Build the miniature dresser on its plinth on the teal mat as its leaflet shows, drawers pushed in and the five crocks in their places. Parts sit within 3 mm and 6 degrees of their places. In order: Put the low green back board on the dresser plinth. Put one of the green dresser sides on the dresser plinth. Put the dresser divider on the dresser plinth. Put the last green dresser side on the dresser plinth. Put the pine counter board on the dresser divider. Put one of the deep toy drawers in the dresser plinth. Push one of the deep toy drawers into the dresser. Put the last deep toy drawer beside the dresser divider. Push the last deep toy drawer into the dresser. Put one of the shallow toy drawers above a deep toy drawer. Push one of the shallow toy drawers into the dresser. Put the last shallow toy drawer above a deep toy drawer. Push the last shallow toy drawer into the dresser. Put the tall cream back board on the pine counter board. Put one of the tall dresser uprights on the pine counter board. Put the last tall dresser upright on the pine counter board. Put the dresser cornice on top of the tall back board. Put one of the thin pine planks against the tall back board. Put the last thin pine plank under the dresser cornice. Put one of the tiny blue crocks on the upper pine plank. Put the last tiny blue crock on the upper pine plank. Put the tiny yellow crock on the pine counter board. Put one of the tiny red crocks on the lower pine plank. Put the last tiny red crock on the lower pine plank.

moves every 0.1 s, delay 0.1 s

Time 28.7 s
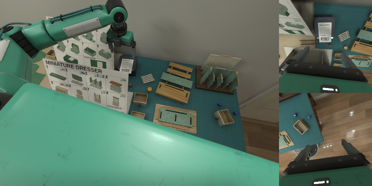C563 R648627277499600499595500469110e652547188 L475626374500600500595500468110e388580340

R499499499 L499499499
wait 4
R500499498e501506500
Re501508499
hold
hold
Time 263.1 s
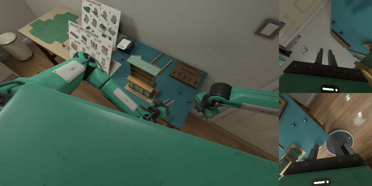C563 R572664306500600500537500407050e645569263 L549673326581528551442547566018e439607341

L539532509520524521500e528496501
R498499499 L534537519519523518500e524499498
L529539527517521514500e522504494
L521540527513517510500e520509490
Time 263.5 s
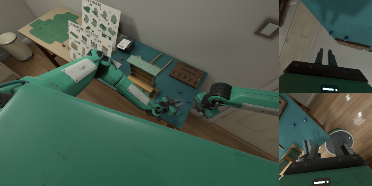C563 R572664306500600500537500407050e645569263 L567691335587539530464507593018e451608340

L512540521508511507500
L506535513504505504500
L501527505
L498517501
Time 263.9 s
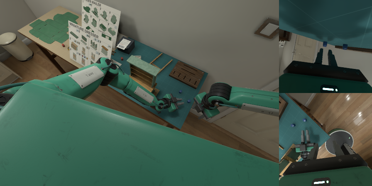C563 R572664306500600500537500407050e644570263 L570705339587542526471500596018e457615333

L498507500
hold
hold
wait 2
L498498499
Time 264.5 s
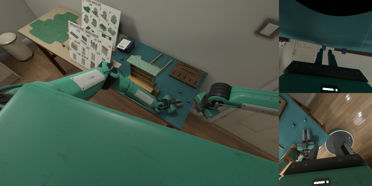C563 R572664306500600500537500407050e645570263 L570707340587542526471500596018e458616332

L497498500
hold
hold
hold
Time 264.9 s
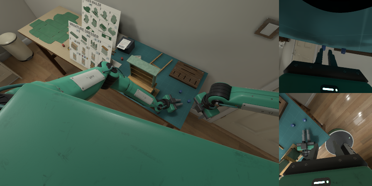C563 R572664306500600500537500407050e645570263 L569707340587542526471500596018e457616333

L507500500500500500522
L516501502
L521502503
L523502504500501500500
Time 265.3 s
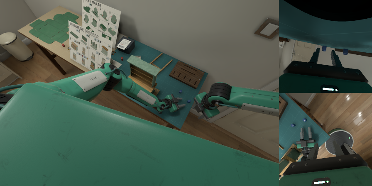C563 R572664306500600500537500407050e645570263 L576707341587542526471500596040e463617330

L521502504
L518503503
L515503503
L512502503
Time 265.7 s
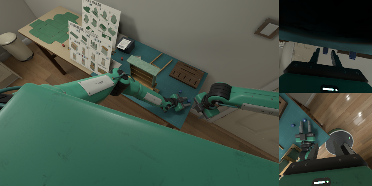C563 R572664306500600500537500407050e644570263 L585709343587542525472500596040e471619324

L506501502
L501500500
hold
hold
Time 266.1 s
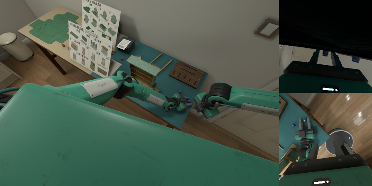C563 R572664306500600500537500407050e644570263 L587710343587542525472500596040e474620323

hold
hold
hold
L499498498
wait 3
L498499499500500500460
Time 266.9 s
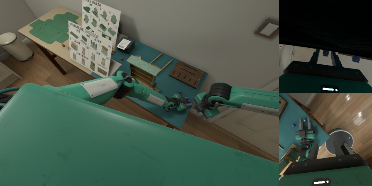C563 R572664306500600500537500407050e644570263 L587710343587542525472500596040e474620323

hold
hold
hold
hold
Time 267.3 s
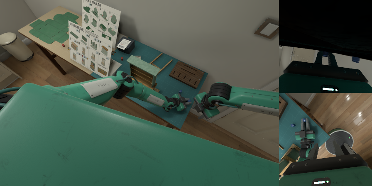C563 R572664306500600500537500407050e644570263 L586710343587543525472500596018e474620323

hold
L499493499
L499484499e496491511
L495474499e489484521
L488465499500499500500e481478529
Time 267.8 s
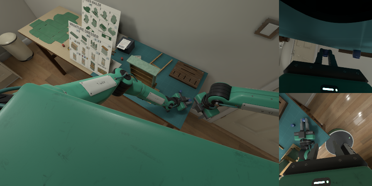C563 R572664306500600500537500407050e644570263 L586704343587543526472500596018e470616328

L476461499500496499500e474473532
L462464500500493499500e467473531
L451467500500491499500e461476527
L446469500500489500500
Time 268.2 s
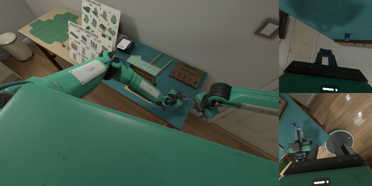C563 R572664306500600500537500407050e644569263 L571689343584543534462500593018e456604341

L444470501500487500500
L444470501500486499500
L444470501501485499500e458487508
L444470501501485499500e460487506
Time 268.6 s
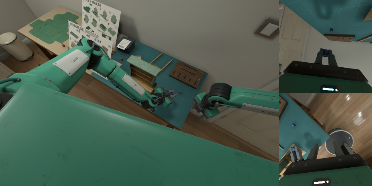C563 R572664306500600500537500407050e645570263 L546676344575543550444500583018e437597347

L444470501501485499500e459489503
L444471501500485500500e457490500
L443470501500486500500e457489497
L443470500501486499500e456487496
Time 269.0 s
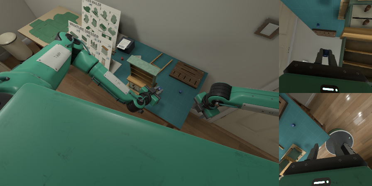C563 R572664306500600500537500407050e645569263 L521663344562544565428500569018e418591348

L447472500501488499500e457489492
L454475500501490499500e453497485
L466481504501493499500e461497486
L480487509501495499500e478494493
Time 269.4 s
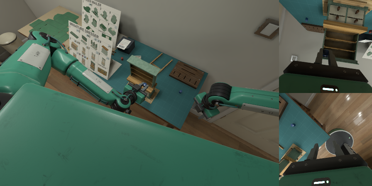C563 R572664306500600500537500407050e645570263 L502653345552543574418500558018e399588343

L494493513
L504499515500499500500
L507501512
L504500506
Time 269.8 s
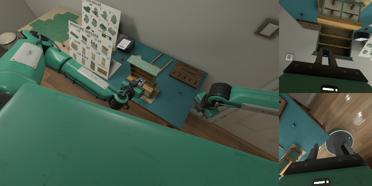C563 R572664306500600500537500407050e645570263 L502652351550543575417500556018e398586343

hold
hold
hold
hold
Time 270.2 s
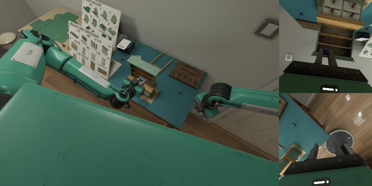C563 R572664306500600500537500407050e645570263 L502651351550542575417500556018e398586343

hold
L500500499
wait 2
L500499499
hold
L501499500
L505499505
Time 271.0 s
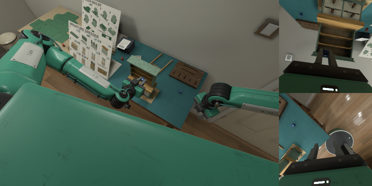C563 R572664306500600500537500407050e645570263 L502652351550543575417500556018e398586343

L510498512
L514498517
L516498518
L514498515
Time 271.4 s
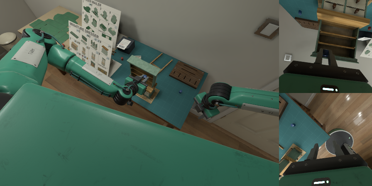C563 R572664306500600500537500407050e645570263 L507651357550542575417500556018e403585345

L511498513e512495506
L508500510
L506502508
L503501504
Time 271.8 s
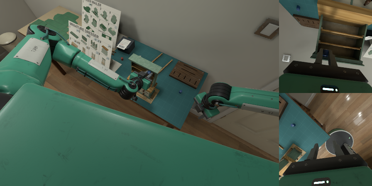C563 R572664306500600500537500407050e645570263 L512652363550542575417500556018e406584347

hold
L499499499
hold
hold
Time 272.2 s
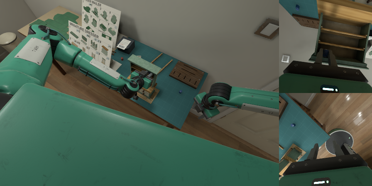C563 R572664306500600500537500407050e645570263 L513652364551543575417500556018e407584347

L499500499
L499501499
L499501499
L500501499
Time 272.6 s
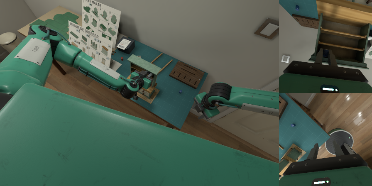C563 R572664306500600500537500407050e645570263 L512653364550543575417500556018e406584347

L500501499
L500501499
L499501499
L499501499
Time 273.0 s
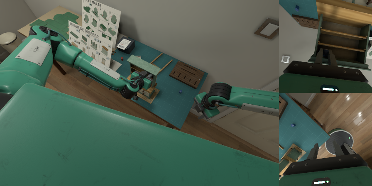C563 R572664306500600500537500407050e645570263 L513653364550543575417500556018e407585347

L499501499
L500501499
L500501499
hold
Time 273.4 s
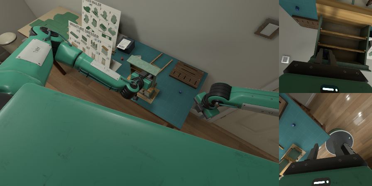C563 R572664306500600500537500407050e645570263 L513654364550543575417500556018e407585347

L499500499
hold
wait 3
L500498499
L500498500
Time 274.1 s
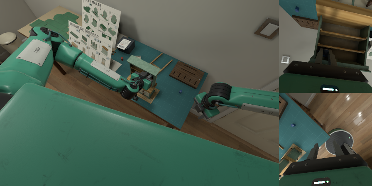C563 R572664306500600500537500407050e645570263 L512655364550543575417500556018e407585347

L501499501
hold
hold
L499500499
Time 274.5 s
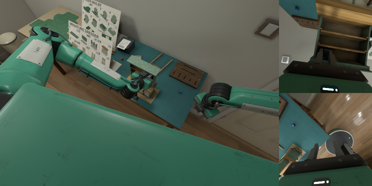C563 R572664306500600500537500407050e645570263 L513654364550543575417500556018e407585347

hold
hold
hold
L498500501
L497501503
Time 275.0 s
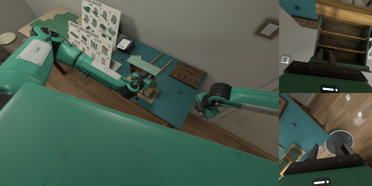C563 R572664306500600500537500407050e645570263 L513655365550543575417500556018e407585347

L498501502
L499500500
hold
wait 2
L500500499
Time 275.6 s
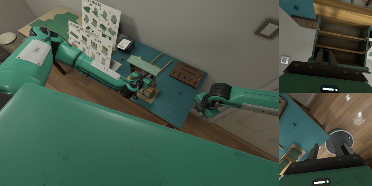C563 R572664306500600500537500407050e645570263 L512655366550543575417500556018e406585346

L500501499
L500501499
L499501499
L499501499
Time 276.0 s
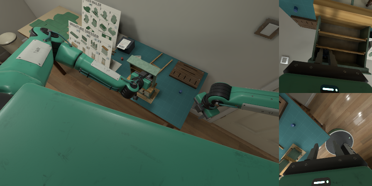C563 R572664306500600500537500407050e645570263 L512656366551542575417500556018e407586346

L499502499
L499499499
hold
hold
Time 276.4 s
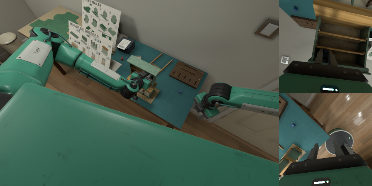C563 R572664306500600500537500407050e645570263 L512656366550542575417500556018e407586346

hold
L500499499
hold
L500499499500500500513
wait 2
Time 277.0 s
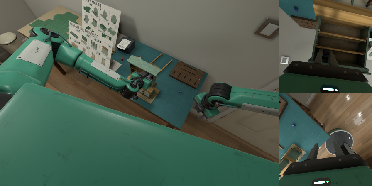C563 R572664306500600500537500407050e645570263 L512656366550543575417500556031e407586346

hold
L497497496
L493494489
L488492482
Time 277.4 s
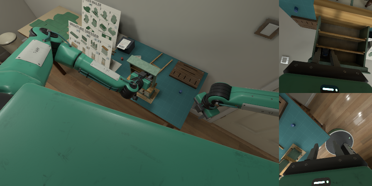C563 R572664306500600500537500407050e645570263 L511655364551543575417500556031e405586346

L483492475
L484495471
L492498469e500507497
L507502469500501500500
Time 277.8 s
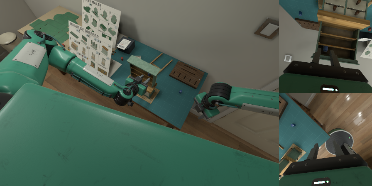C563 R572664306500600500537500407050e645570263 L506653352550543575417500556031e402588344

L525508469500503500500
L539513470501505500500
L547515470501506500500e549525502
L551519473500507500500
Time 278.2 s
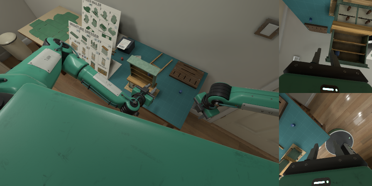C563 R572664306500600500537500407050e645570263 L521658339555542572421500561031e418598344

L552525480500508501500
L549531491500509500500
L545535504500510500500e535510496
L539539516500510500500e530505497
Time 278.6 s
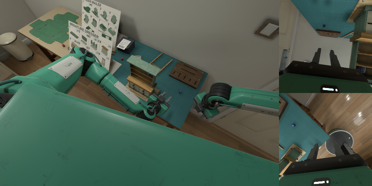C563 R572664306500600500537500407050e645570263 L543672335564542564429499571031e436606342

L532540527499509500500e525505496
L526541532499507500500e521507495
L523540534500506500500e522510492
L518539530500505500500e521512489
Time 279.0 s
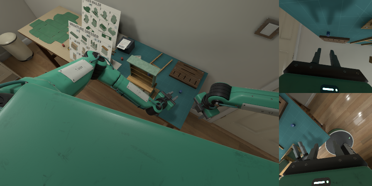C563 R572664306500600500537500407050e645569263 L557690348571542557438500578031e447610339

L511537522499503500500
L505533513500502501500
L501526506
L498518502500500500500
